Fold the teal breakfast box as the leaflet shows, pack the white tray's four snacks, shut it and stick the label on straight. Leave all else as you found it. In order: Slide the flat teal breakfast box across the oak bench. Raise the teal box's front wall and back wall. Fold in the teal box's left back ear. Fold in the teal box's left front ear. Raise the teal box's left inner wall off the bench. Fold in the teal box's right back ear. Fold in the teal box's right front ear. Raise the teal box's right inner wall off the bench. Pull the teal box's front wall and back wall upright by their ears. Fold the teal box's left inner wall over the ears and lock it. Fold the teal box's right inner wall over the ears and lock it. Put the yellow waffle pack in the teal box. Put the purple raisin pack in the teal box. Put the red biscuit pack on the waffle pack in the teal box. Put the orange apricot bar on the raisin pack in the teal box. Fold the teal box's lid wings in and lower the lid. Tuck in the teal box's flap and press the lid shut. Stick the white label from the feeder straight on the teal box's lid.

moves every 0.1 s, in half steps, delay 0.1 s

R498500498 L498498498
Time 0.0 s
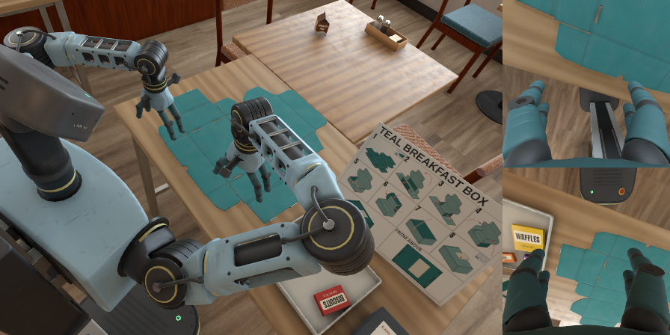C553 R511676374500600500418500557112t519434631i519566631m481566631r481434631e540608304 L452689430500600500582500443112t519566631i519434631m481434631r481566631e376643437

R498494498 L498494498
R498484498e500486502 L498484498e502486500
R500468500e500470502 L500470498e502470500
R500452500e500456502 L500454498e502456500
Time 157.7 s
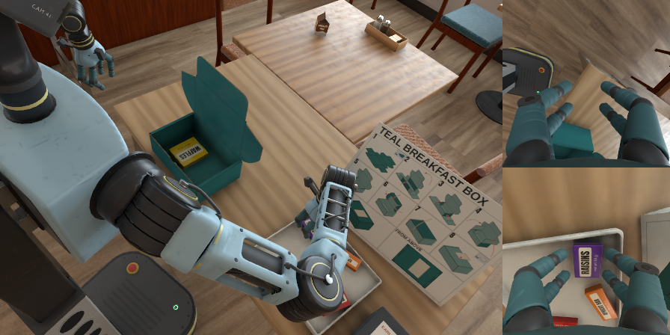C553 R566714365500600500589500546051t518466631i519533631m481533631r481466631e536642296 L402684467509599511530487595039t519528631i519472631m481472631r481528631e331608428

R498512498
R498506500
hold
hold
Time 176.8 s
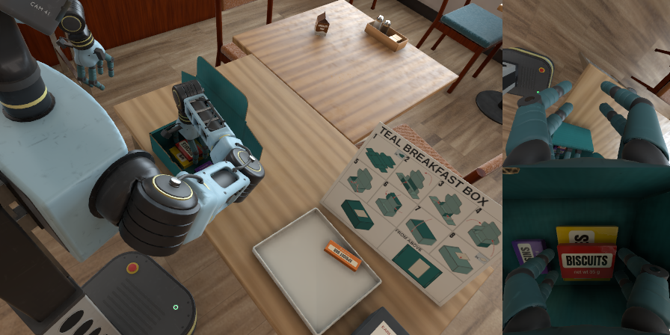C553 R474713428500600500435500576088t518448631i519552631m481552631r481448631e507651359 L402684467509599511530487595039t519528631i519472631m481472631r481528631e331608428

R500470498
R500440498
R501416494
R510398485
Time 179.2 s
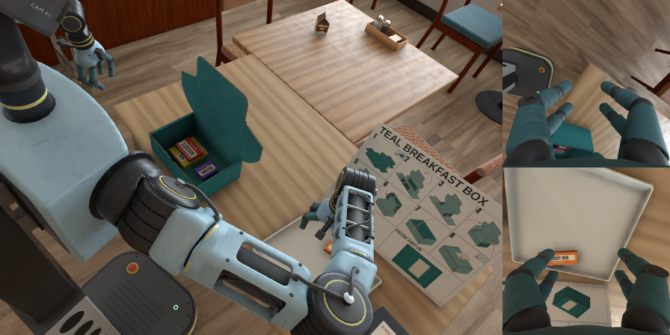C553 R573695346499600501421499562088t518448631i519552631m481552631r481448631e537620281 L402684466509599511530487595039t519528631i519472631m481472631r481528631e331608428

R582506459498496498500
R543504478498498498500
hold
hold
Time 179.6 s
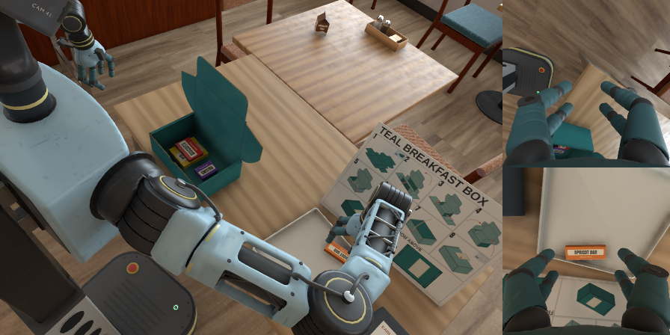C553 R584695341499600500420499560088t518448631i519552631m481552631r481448631e538622282 L402684466509599511530487595039t519528631i519472631m481472631r481528631e331608428

hold
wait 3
R498500500
hold
hold
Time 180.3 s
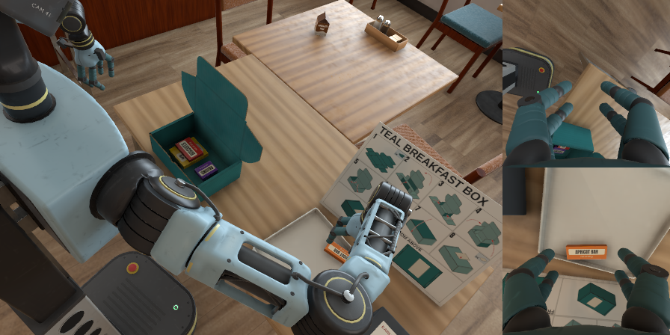C553 R584696341500600500420500560088t518448631i519552631m481552631r481448631e538622282 L402684466509599511530487595039t519528631i519472631m481472631r481528631e331608428

R498498500
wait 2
R498510500t500488500i500512500m500512500r500488500
R498526498i500513500m500513500r500486500
R498552498t500489500i500512500
R498570500
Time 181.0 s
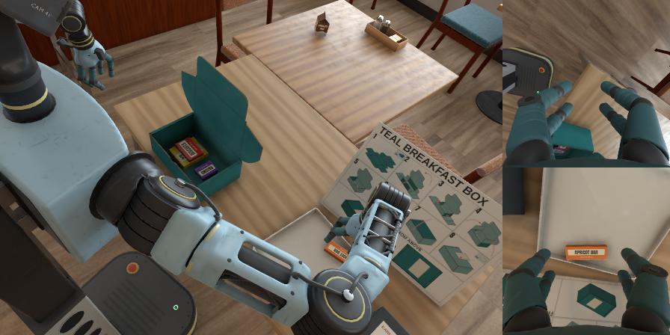C553 R584697341500600500420500560105t518439631i519560632m481560631r481440632e538622283 L402684466509599511530487595039t519528631i519472631m481472631r481528631e331608428

R498574500t500498500m500502500
R500566500
R498556498
R498548500e500518514
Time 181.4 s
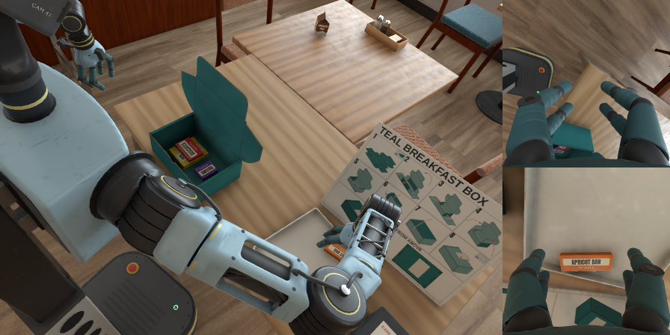C553 R584709341500600500420500560112t518434631i519566631m481565631r481434631e538627286 L402684466509599511530487595039t519528631i519472631m481472631r481528631e331608428

R498536498e502510512
R498524500
hold
hold
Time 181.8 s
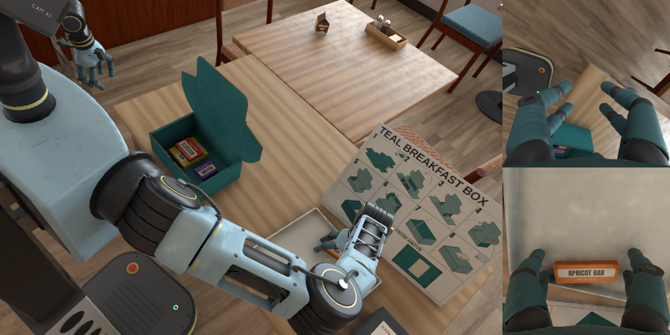C553 R584716341500600500420500560112t518434631i519566631m481566631r481434631e538630288 L402684466509599511530487595039t519528631i519472631m481472631r481528631e331608428

hold
hold
Rt500512500i500488500m500488500r500512500
hold
Rt500511500m500489500r500511500
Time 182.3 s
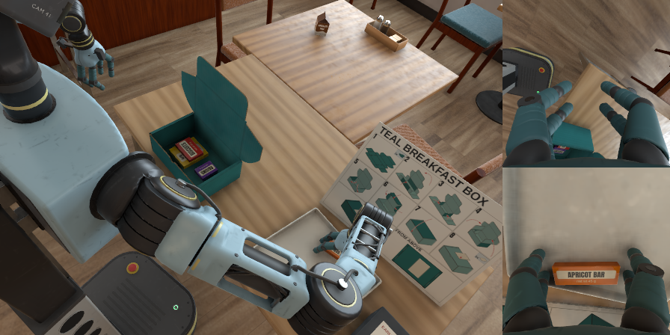C553 R584717341500600500420500560111t518437632i519564632m481564632r481436632e538630288 L402684466509599511530487595039t519528631i519472631m481472631r481528631e331608428

Rt500508499i500490499m500491499r500510499
Rt500500501i500499501m500497501r500503501
Rt500502501i500495502m500492502r500508502
Rt500504501i500492502m500486503r500513503
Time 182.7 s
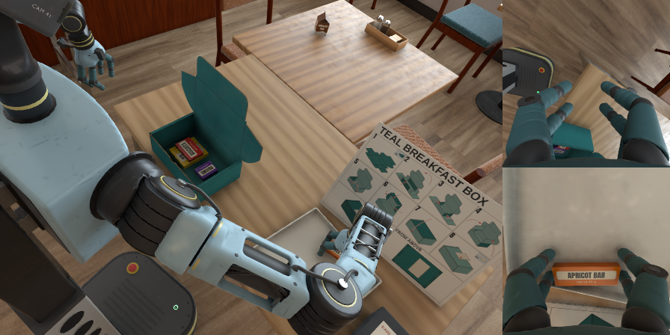C553 R584717341500600500420500560086t518449631i519551631m481556630r481444631e538630288 L402684466509599511530487595039t519528631i519472631m481472631r481528631e331608428

hold
Ri500493501
hold
hold
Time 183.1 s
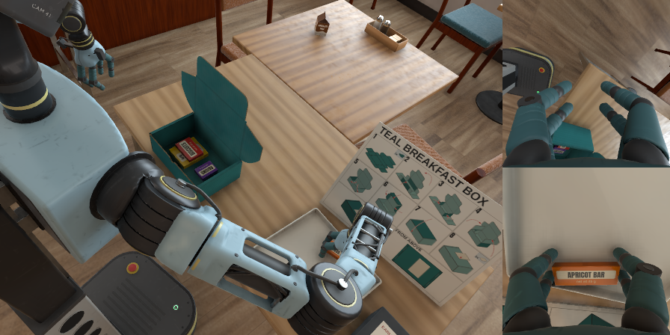C553 R583717341500600500420500560076t518453632i519545633m481555632r481444631e538630288 L402684466509599511530487595039t519528631i519472631m481472631r481528631e331608428

hold
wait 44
R500494500
R500482500
R498458500
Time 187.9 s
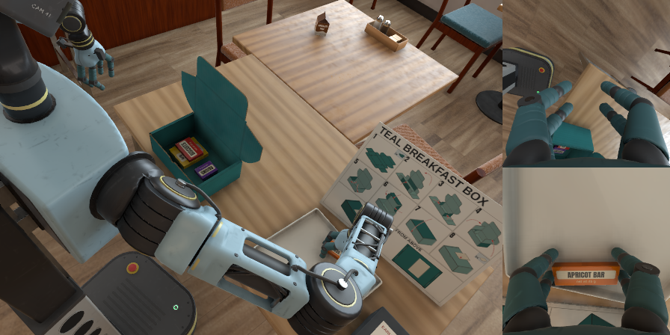C553 R584716341500600500420500560074t518453632i519543634m481555632r481444631e538630288 L402684466509599511530487595039t519528631i519472631m481472631r481528631e331608428

R492430501500504498500
R466416512500520500500
R428418527500544500500
R387434541500568500500
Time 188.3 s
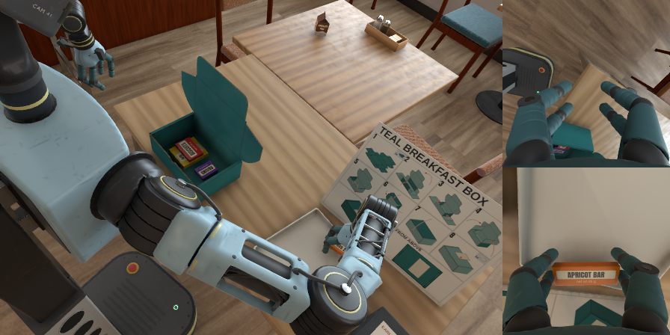C553 R582707342501600500422500563074t518453632i519543634m481555632r481444631e538625284 L402684466509599511530487595039t519528631i519472631m481472631r481528631e331608428

R362450550500584500500
R349464554502592502500
R343470555502596502500
R343472559502596502500
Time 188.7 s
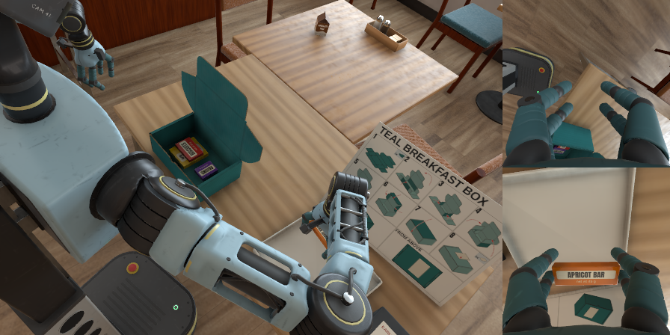C553 R562697350501600500456501590074t518453632i519543634m481555632r481444631e537621280 L402684466509599511530487595039t519528631i519472631m481472631r481528631e331608428

R342472561502596502500
R347474568502592502500
R354478579502582502500e515566585
R364482595500570502500
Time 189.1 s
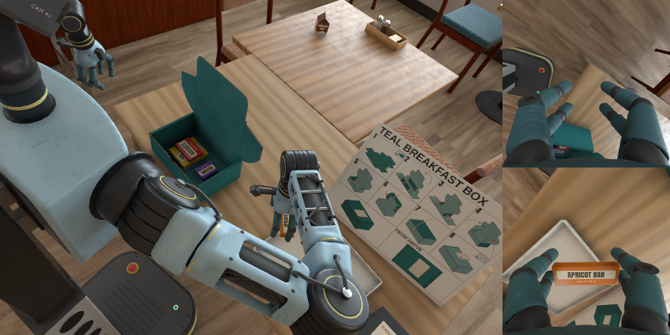C553 R535693360501600500511500599074t518453632i519543634m481555632r481444631e538625285 L402684466509599511530487595039t519528631i519472631m481472631r481528631e331608428

R374488610500556502500
R383492619502546502500
R386496624502542500500
R388494624502540500500
